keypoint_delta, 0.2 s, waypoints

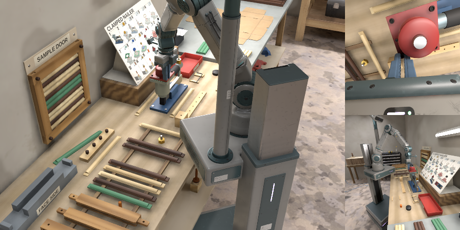R -32 987 1624, 0 100 0, 57 0 82, 7. Base. Camera 1179, 0 59 81, 100 1 0

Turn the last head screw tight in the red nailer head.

R499500499497500513502500487
